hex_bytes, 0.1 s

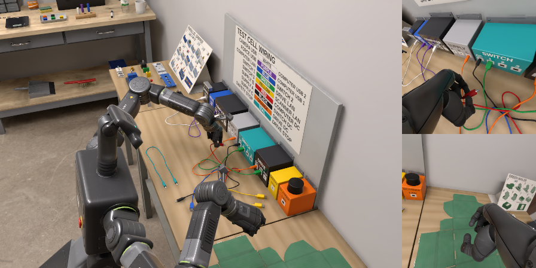R 141 942 800, 4 97 25, 99 0 -16, 8, tips 18 30 107, 18 64 108, 7 43 74, -10 41 66, -22 39 60. L 78 1091 1380, 11 95 -29, -28 -24 -93, 0, tips 17 -38 105, 19 -58 107, 7 -45 63, -10 -43 56, -22 -42 50. Base. Camera 1183, 0 59 81, 100 0 0

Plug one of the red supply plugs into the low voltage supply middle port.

800800800800800800E988008008008008008008008008008008008008008008007CD75D7F780D85371FFFF800800800800800800800800800800800800800800800800800800
